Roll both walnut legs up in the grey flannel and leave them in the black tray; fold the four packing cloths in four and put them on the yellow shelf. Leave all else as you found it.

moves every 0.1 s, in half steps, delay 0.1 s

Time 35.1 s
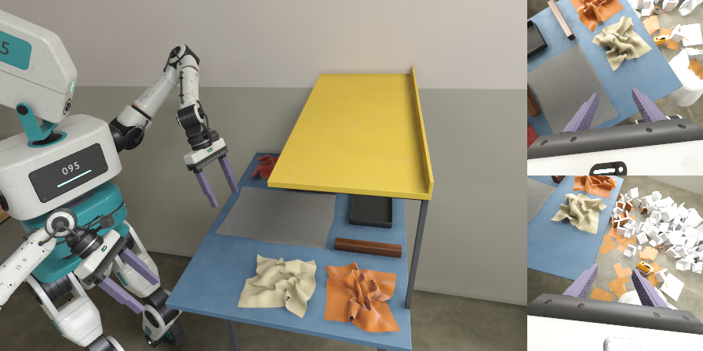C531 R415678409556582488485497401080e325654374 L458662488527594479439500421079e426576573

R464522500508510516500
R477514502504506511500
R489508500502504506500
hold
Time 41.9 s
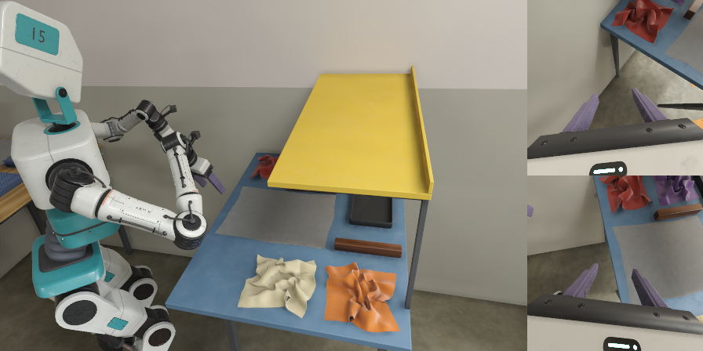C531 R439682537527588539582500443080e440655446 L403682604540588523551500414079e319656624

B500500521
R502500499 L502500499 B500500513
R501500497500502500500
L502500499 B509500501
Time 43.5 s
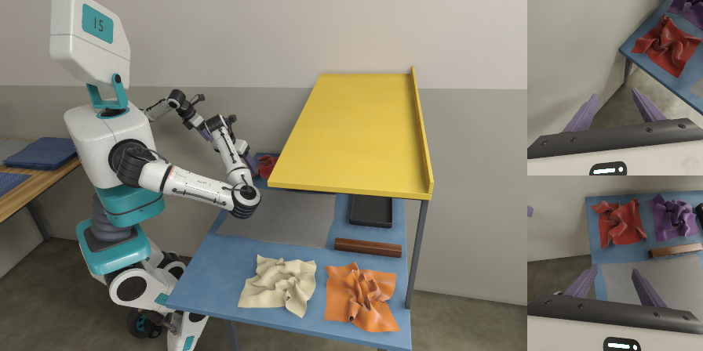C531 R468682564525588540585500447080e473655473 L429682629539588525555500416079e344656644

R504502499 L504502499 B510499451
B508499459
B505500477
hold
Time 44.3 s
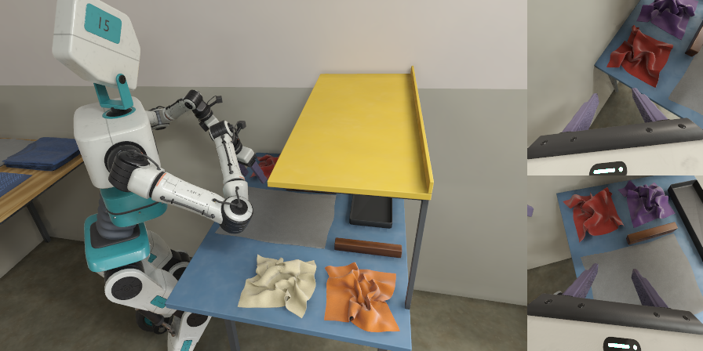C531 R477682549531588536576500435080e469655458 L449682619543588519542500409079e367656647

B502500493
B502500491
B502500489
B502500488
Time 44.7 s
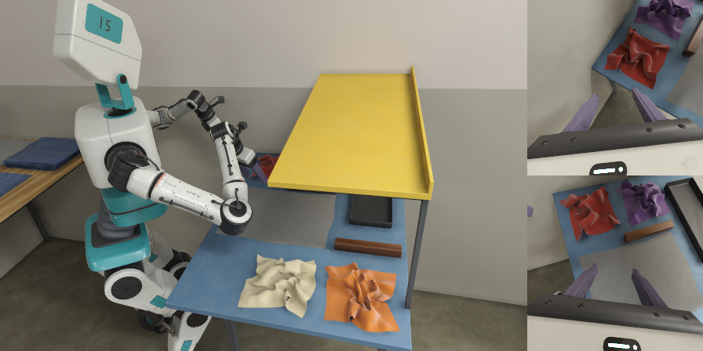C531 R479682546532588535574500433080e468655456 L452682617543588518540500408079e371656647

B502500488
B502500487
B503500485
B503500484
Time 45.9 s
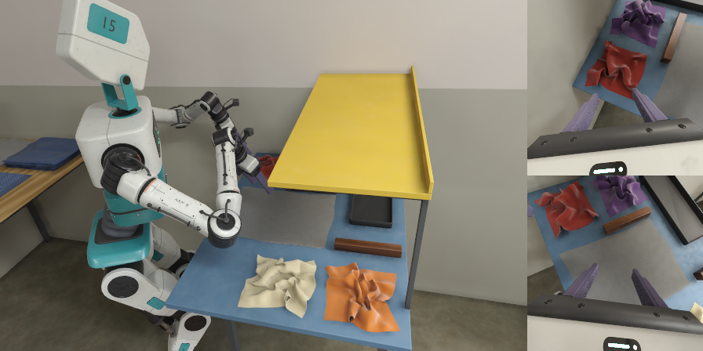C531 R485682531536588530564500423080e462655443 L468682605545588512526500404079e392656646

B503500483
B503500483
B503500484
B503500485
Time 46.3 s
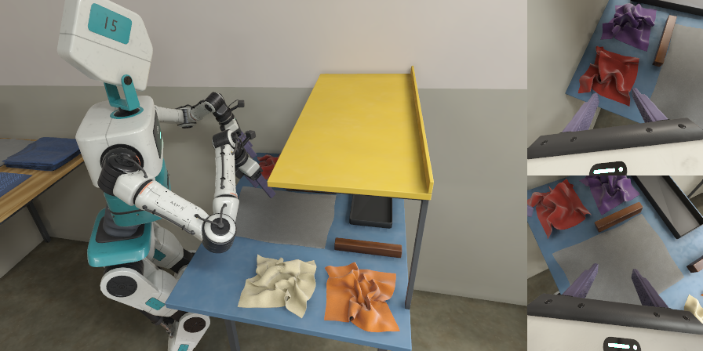C531 R487682525538588528560500420080e459655439 L474682600546588510521500402079e400656645

B503500486
B503500487
B502500488
B502500489
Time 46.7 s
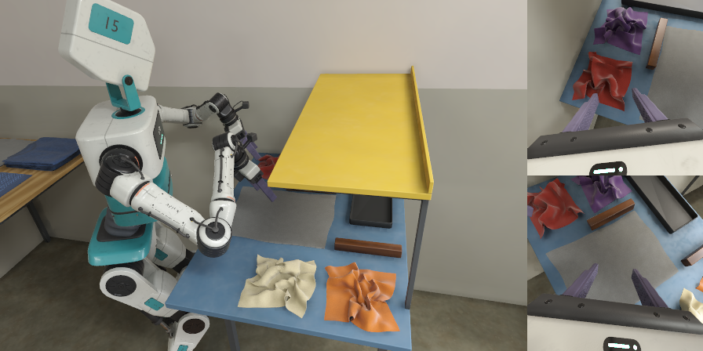C531 R488682521539588526557500418080e456655435 L478682596546588508517500401079e406656644

B502500490
B502500492
B501500493
B501500494
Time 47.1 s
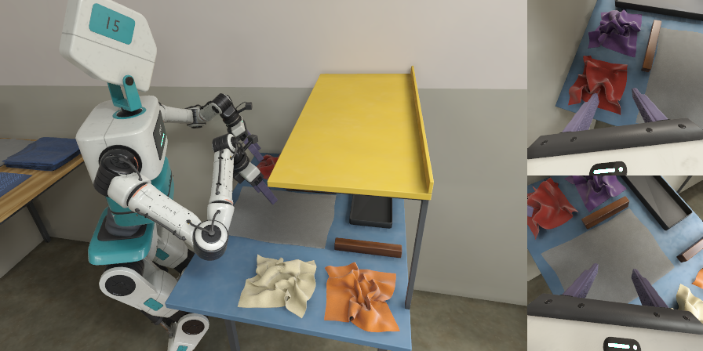C531 R489682517540588525554500416080e454655433 L481682593546588506514500401079e411656643

B501500496
hold
B500500499
hold
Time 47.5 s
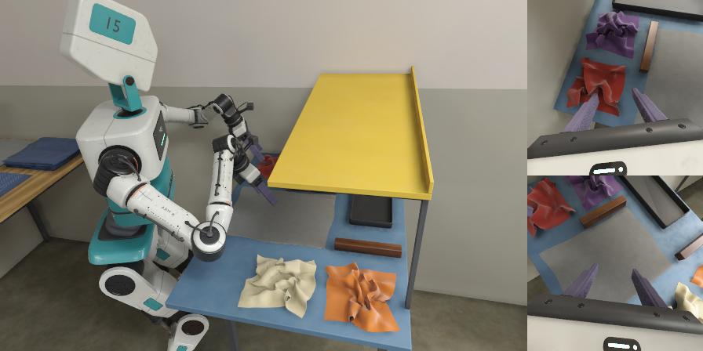C531 R489682516540588525553500415080e454655432 L482682591546588506513500401079e413656642

hold
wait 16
B500500499
B500500491
B500500476
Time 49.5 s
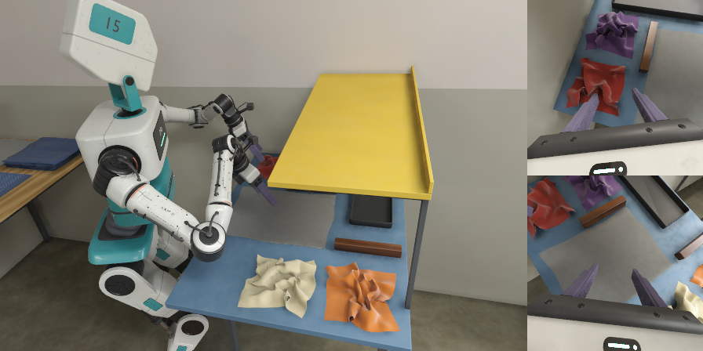C531 R489682516540588525553500415080e453655432 L482682591546588506513500401079e413656642

B500500460
R501500497 L501500497 B500500446
R499500498 L501500497 B500500437
R499500498 B500500433
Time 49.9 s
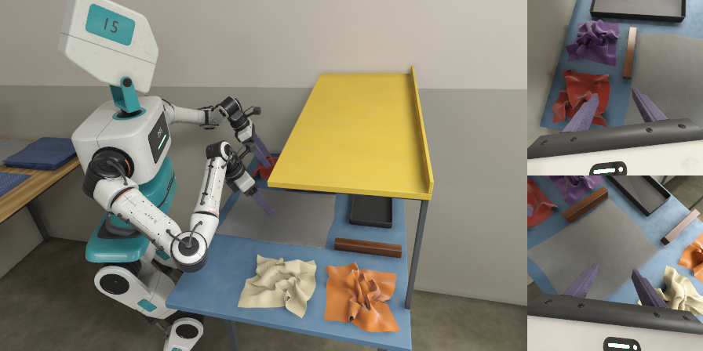C531 R487682503543588520543500410080e443655423 L489682578547588501502500400079e426656637

B500500433
B500500438
B500500448
B500500461
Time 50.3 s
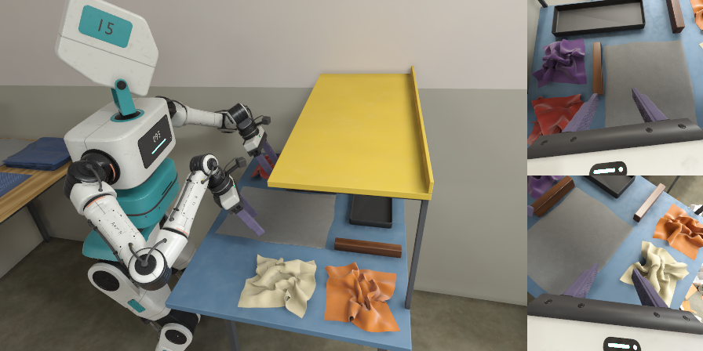C531 R480682477546588510522500403080e422655411 L499682551546589491480500402079e448656623

B500500477
R501500502
L499500503
R501500502
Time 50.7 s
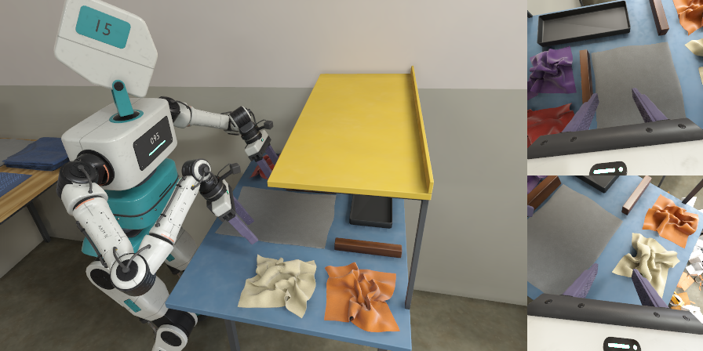C531 R478682471546588508517500401080e413655407 L500682543545588488474500403079e456656617

hold
hold
hold
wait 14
L513504512500500500477
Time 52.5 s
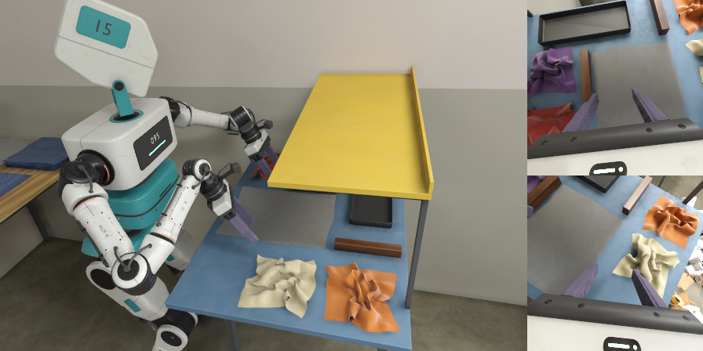C531 R478682471546588508517500401080e413655407 L500682544545588488474500403079e455656618

L528508524
L542514536501500502500
L551518544501500504500
L556520546
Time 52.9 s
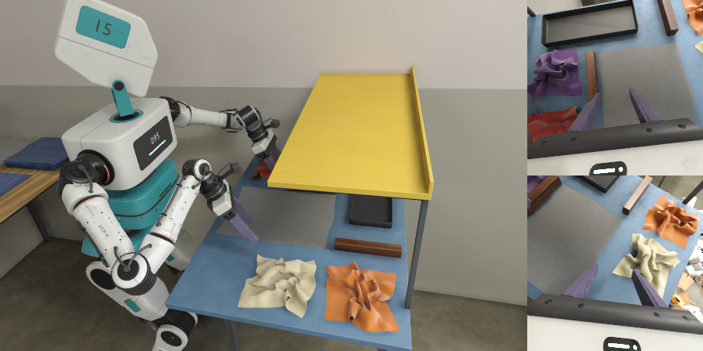C531 R478682471546588508517500401080e413655407 L507684550544589488474500403057e453655621

L556522544501500502500
L552524539501500502500
L547526532501500502500
L540528524501500502500
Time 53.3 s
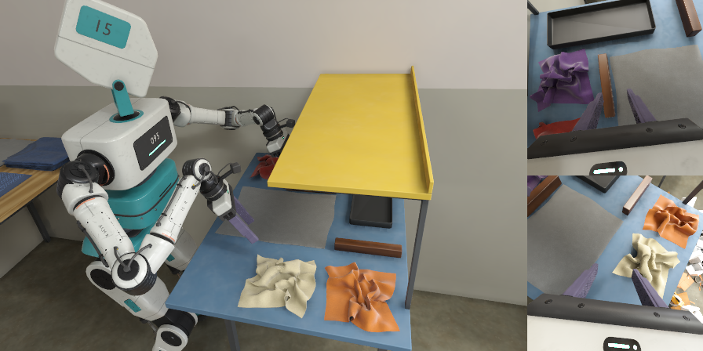C531 R478682471546588508517500401080e413655407 L519689559542590488474500404056e451654625

L535530515
L529530505502500499500
L525532500
L523532498500500500500
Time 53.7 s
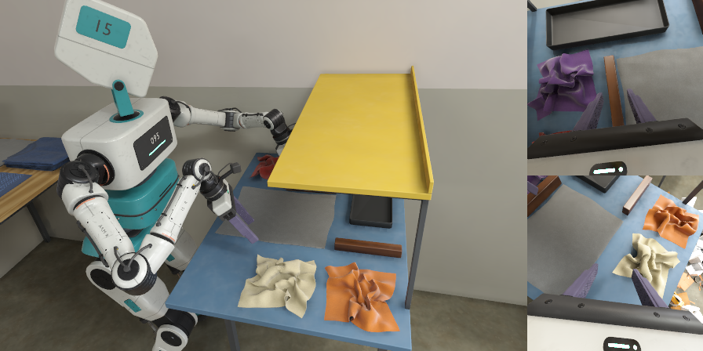C531 R478682471546588508517500401080e413655407 L526696561541591489473500404056e451655624

L521534499
L516534497
L512532498
L508524499
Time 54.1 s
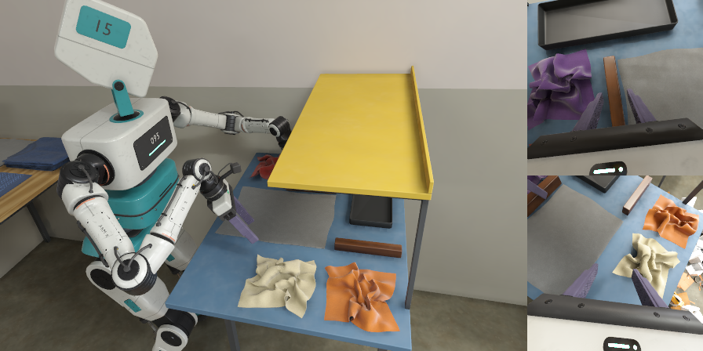C531 R478682471546588508517500401080e413655407 L530703561540591489474500404056e452658621

L504516499
L502508499
hold
hold
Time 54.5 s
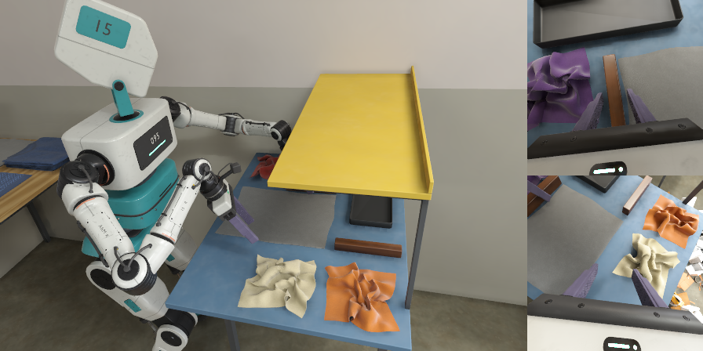C531 R478682471546588508517500401080e413655407 L531707561541591489474500404056e451659620

L500500500500500500460
L500500500500500500460
L500500500500500500460
L500500500500500500460
L500500500500500500470
hold
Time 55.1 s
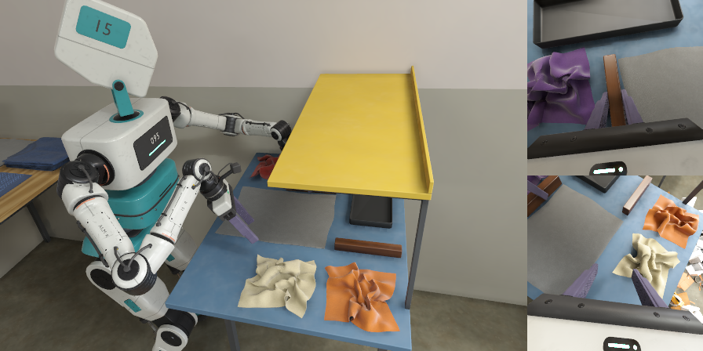C531 R478682471546588508517500401080e413655407 L531707561541591489474500404029e451659620

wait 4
L498492494500502500500
L495482487500506500500
L493472481499508498500
L492470477500510500500
L491476474500516500500
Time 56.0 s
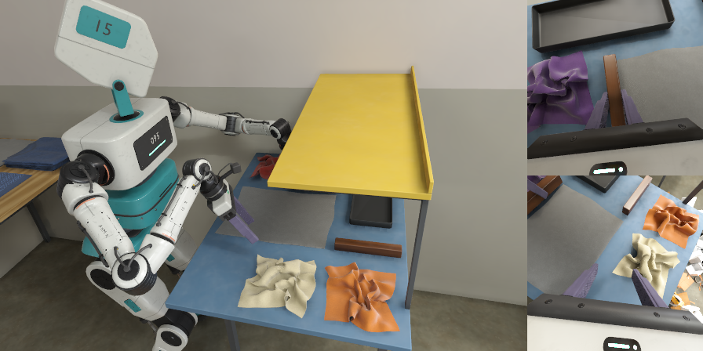C531 R478682471546588508517500401080e413655407 L531704559540591488471500404029e452658620

L490486472500520500500
L488494472500526500500
L490496472500530500500
L490498472500532500500
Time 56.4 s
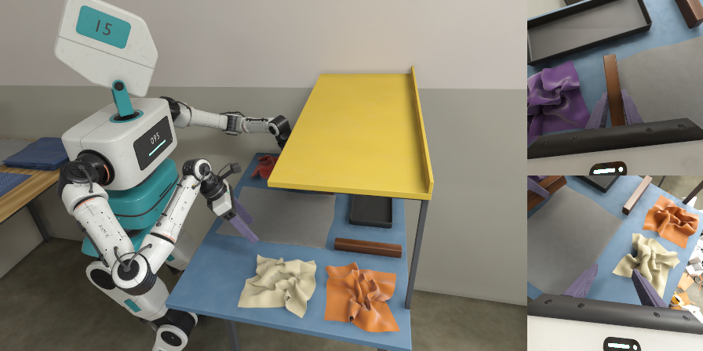C531 R478682471546588508517500401080e413655407 L528700552538591482456500410029e454657619

L490498472500532500500
L489498474500530500500
L489498474498530501500
L489500474498532501500
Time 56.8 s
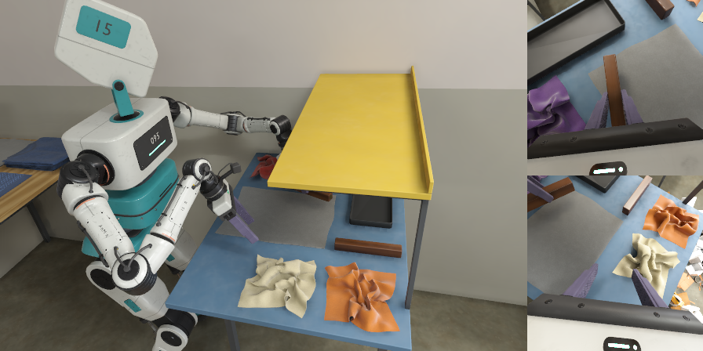C531 R478682471546588508517500401080e413655407 L526700547533591474438500421029e455657618

L489498474499532498500
L488498472499532498500
L489498474500530500500
L490500476500530500500
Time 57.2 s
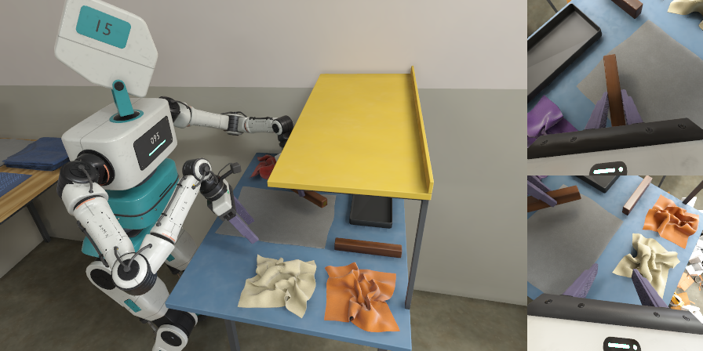C531 R478682471546588508517500401080e413655407 L524699541527590466421500438029e456657617

L489500474500532500500
L487500475500532500500
L487498475500530500500
L486500473500530500500
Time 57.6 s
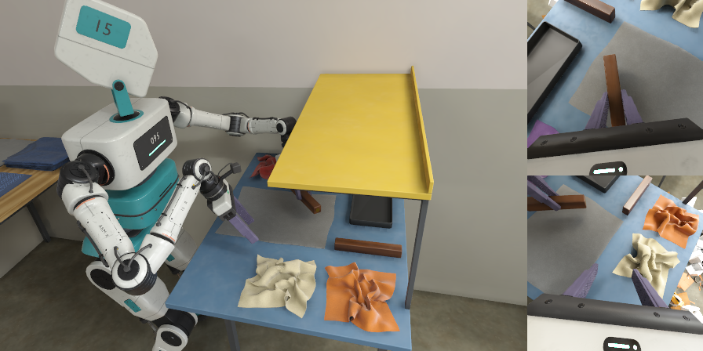C531 R478682471546588508517500401080e413655407 L521699536517590461409500459029e458656613

L486502473500532500500
L486500471500532500500
L486502473500530500500
L486504473500530500500
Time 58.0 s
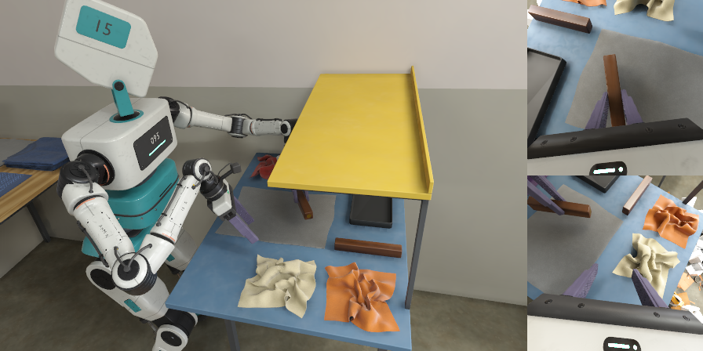C531 R478682471546588508517500401080e413655407 L518700530508590458402500482029e461656608

L490502476499532498500
L488502479500532500500
L489504481500530500500
L490504484500528500500
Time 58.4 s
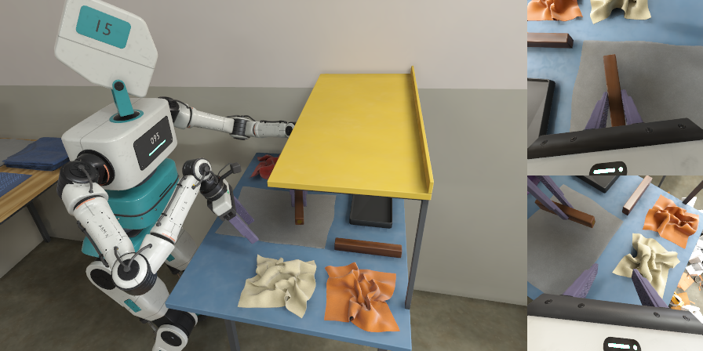C531 R478682471546588508517500401080e413655407 L515701524496590457400500509029e464656603

L492506490500526500500
L495508493500516500500
L497512492
L498514494
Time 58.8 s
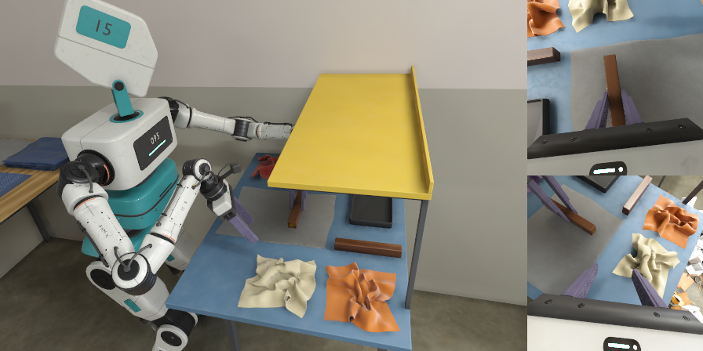C531 R478682471546588508517500401080e413655407 L514702521489590459403500526029e466655598

L499516496
L499512498
L500508500
hold
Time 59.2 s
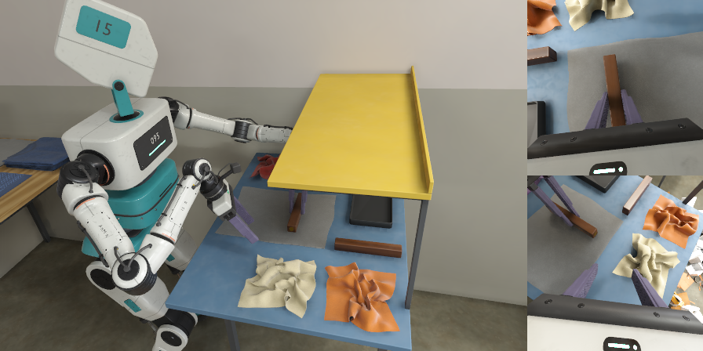C531 R478682471546588508517500401080e413655407 L513705520488590459404500527029e466656597

hold
hold
L500500500500500500513
hold
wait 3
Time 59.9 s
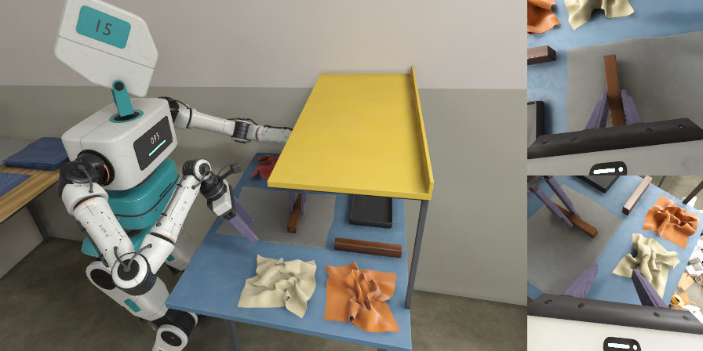C531 R478682471546588508517500401080e413655407 L513706520488590459404500526035e465657597

hold
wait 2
R507502502500498500460 L501494502
R517504505500494500460 L501488502
R526506508500490500460 L503480501
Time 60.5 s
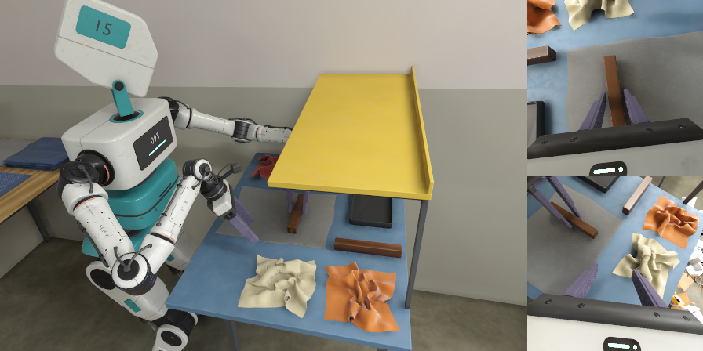C531 R478682472546588508517500401080e413655407 L513705520488590459404500527042e466656597

R531508510500488500500 L501478504
R539510514500488500470 L503476508e503486509
R545514514500486500500 L504478511498500501494e502486512
R549516513499486498500 L507484513
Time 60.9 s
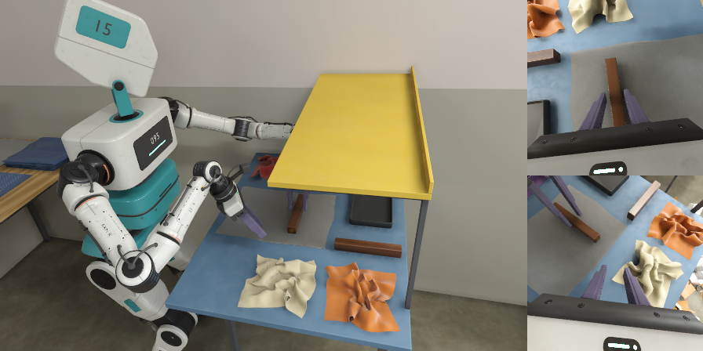C531 R485684474545589512525500403040e416655410 L514701521489590459404500526042e466654598

R551516514501486497500 L507490514498498501500
R557516516500482500500 L515496520500488500500
R561518517500478500500 L528500526500478500500
R565522517500478500500 L543502532500476500500
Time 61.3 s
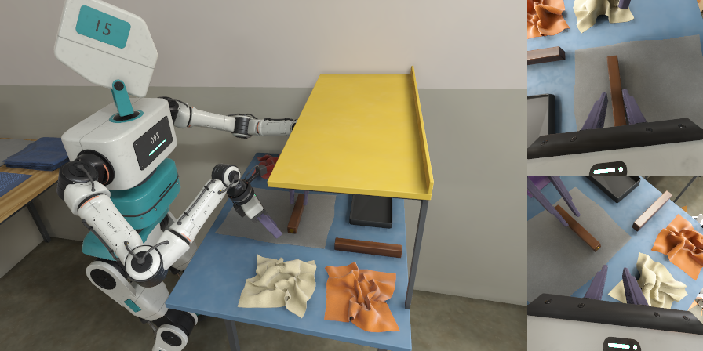C531 R496688477543589517537500407036e420655414 L516698525490590458403500523036e466653601

R567526517498478501500 L553502537500476500500
R568528519498478501500 L561500540500474500500
R567526517498478501500 L565502541500474500500
R563526516500478500500 L562504538499474498500
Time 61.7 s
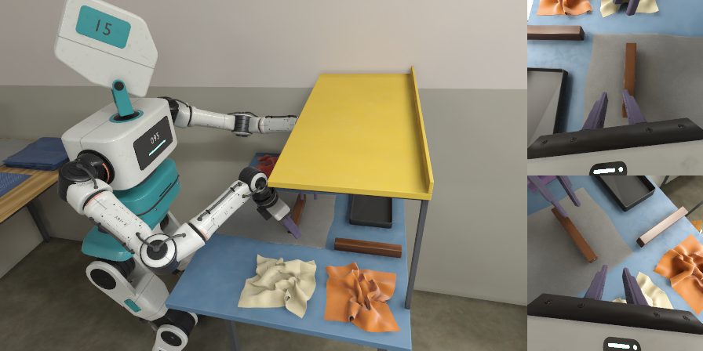C531 R511693481538589523552500415036e427653422 L527698532498590456400500504036e466651602

R558526516500478500500 L558504533501476497500
R551526514498482501500 L555508530502476499500
R544524512498486501500 L549514525503478501500
R531524510498488501500 L541520520504482499500
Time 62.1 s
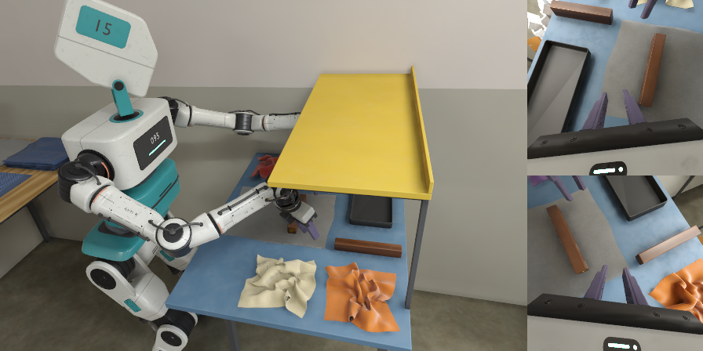C531 R524699484533590528565500424036e435650433 L540700540506590457401500486036e468649600

R522522507498492501500 L528520514504486499500
R515520505 L515520507502490499500
R507518502499498498500 L508518504
R503514501 L503514501
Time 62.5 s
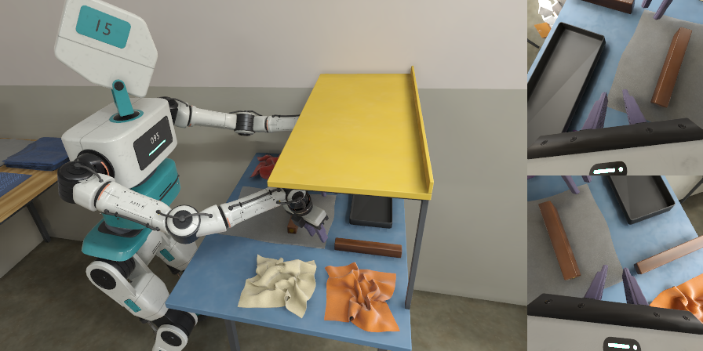C531 R529704486530591530570501428036e438647441 L546704543510591459403500475036e469649597

R502508499 L502508499
R500504500
L500502500
hold
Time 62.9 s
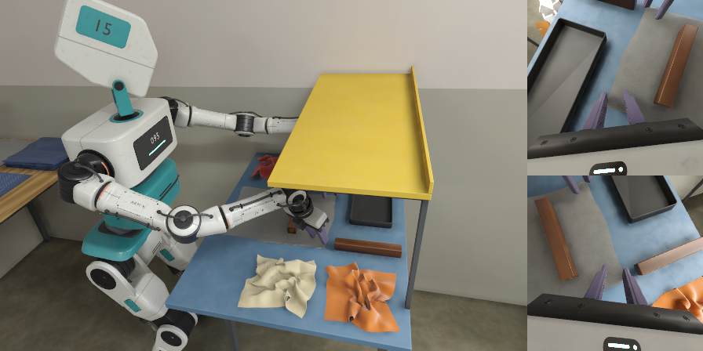C531 R530706486530591530571500429036e438648442 L547706543511591459403500474036e469649596

hold
hold
R500502500 L500504500
R500506500 L500508500
R500510500 L500510500
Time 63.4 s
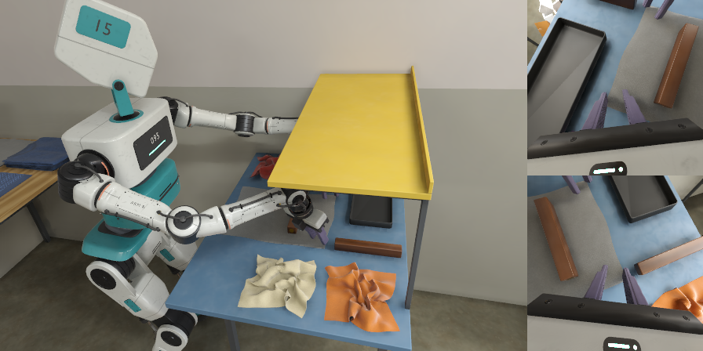C531 R529706486530590530570500429036e438648441 L547706543511591460403500474036e469649596

R500508500 L500508500
R500508500 L500508500
R501508502 L500510500
R500512500 L500512500
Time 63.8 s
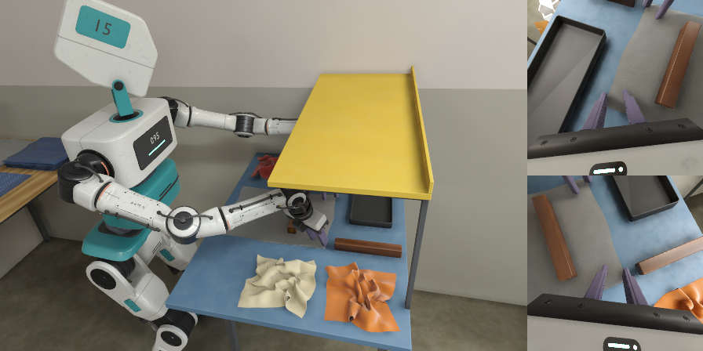C531 R529708486531590530570500429036e438649442 L547708543511591459403500474036e469650596

R500512500501500502494 L500514500500500500493
hold
hold
L500512500
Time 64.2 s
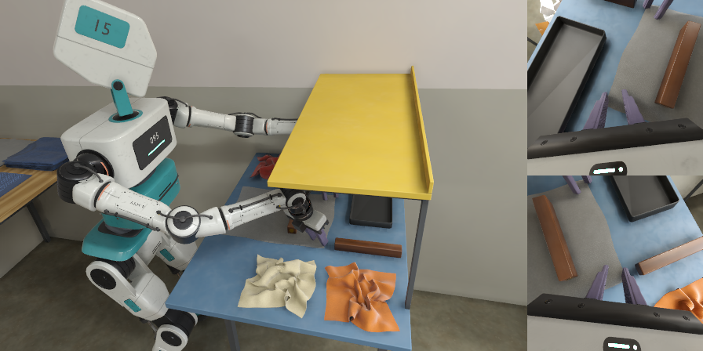C531 R529708486531590530570500429030e438649442 L547708543512590459403501474029e469650596

R500512500498500501494 L501512502501500502494
hold
R499514498501500502494 L501512502503500501494
hold
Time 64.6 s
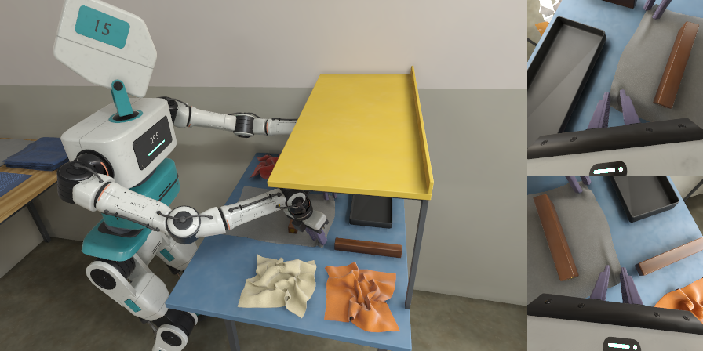C531 R529708486531590530571499429018e438649442 L547708543511590459403500474018e469650596

R499512496499500503494 L501512502502500499494
hold
R499512496499500503494 L499512503501500502494
R499512496499500503494 L499510503501500502494
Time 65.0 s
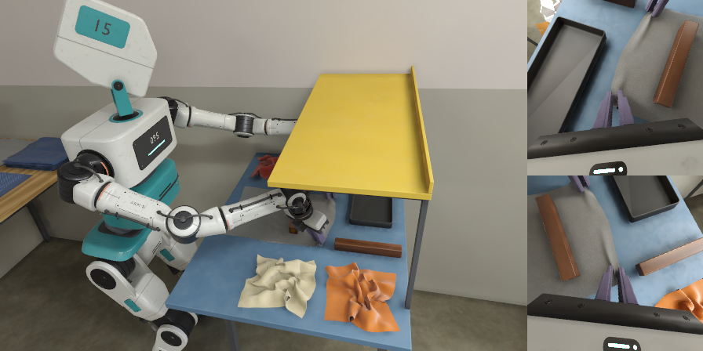C531 R530708486531590530571500429004e438649442 L547708543512590459403501474004e468650596

R499514496498502501495
L499512503
R499512496499500503500
hold
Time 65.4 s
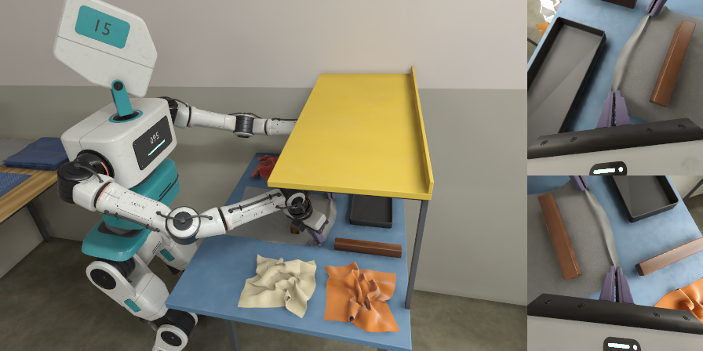C531 R530708486531590530570499429004e438649442 L547708543512590459403501474004e468650596

R499514496 L499514503
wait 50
R499510496 L499512503
L499510503
R501508496 L499508503
R501506496 L501506502
